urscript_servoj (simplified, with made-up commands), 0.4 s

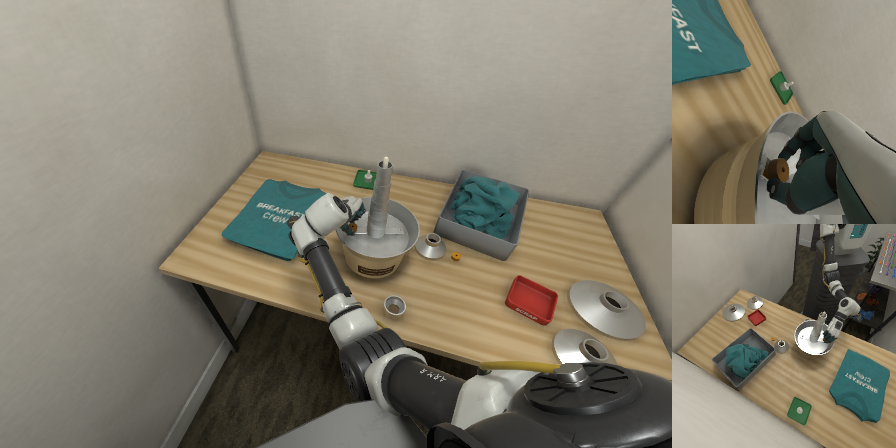R joints 27 -5 72 -43 -68 26, 580 -299 145, -4 -38 -92, 89 -43 13, 11, tips 16 28 124, 15 65 125, 7 43 69, -10 40 61, -21 40 55. Torso joints 446. Base. Head -23 46. Camera 67 -33 750, 64 -27 -72, -39 -92 0
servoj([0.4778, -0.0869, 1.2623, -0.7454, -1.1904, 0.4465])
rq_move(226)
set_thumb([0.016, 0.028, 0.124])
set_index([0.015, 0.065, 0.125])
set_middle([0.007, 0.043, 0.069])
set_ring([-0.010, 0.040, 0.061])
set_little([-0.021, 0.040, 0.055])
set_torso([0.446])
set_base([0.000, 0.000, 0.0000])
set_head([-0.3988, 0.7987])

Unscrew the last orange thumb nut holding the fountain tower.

servoj([0.3024, 0.0791, 1.6040, -0.0502, -1.0092, -0.4563])
rq_move(255)
set_thumb([0.017, 0.047, 0.118])
set_index([0.017, 0.048, 0.120])
set_middle([0.007, 0.043, 0.064])
set_ring([-0.010, 0.041, 0.057])
set_little([-0.021, 0.040, 0.052])
set_head([-0.3972, 0.7990])
